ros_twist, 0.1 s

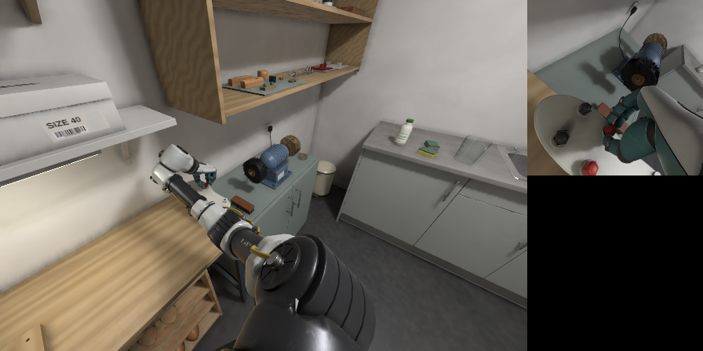R 497 -564 1025, -1 -1 -100, -11 -99 1, 19, tips 15 30 124, 23 64 126, 6 64 126, -10 42 57, -22 41 52. Base. Camera 29 -85 1535, 31 -74 -60, -92 -39 1

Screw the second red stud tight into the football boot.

twist: {linear: {x: 0.001, y: -0.004, z: 0.000}, angular: {x: 0.00, y: -0.03, z: 1.94}}
gripper: {position: 0.021}
thumb: {thumb_x: 0.000, thumb_y: 0.000, thumb_z: 0.000}
index: {index_x: 0.000, index_y: 0.000, index_z: 0.000}
middle: {middle_x: 0.000, middle_y: 0.000, middle_z: 0.000}
ring: {ring_x: 0.001, ring_y: -0.005, ring_z: 0.019}
little: {little_x: 0.004, little_y: -0.004, little_z: 0.019}
cmd_vel: {linear: {x: 0.000, y: 0.000}, angular: {z: 0.00}}
